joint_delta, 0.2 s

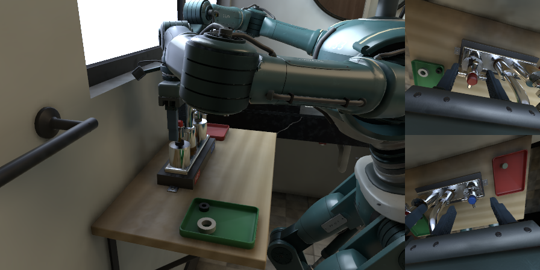R joints 104 18 -90 90 -76 95 -107, 446 -27 176, -1 0 -100, 0 -100 0, 72. L joints 99 38 -91 103 -82 93 -115, 447 143 131, -1 0 -100, 1 -100 0, 57. Torso joints 344. Base. Camera 229 762 392, 23 -89 -38, -97 -26 1

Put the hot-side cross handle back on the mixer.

R500500500499500500499500 L484503493504484486500490 B500500500
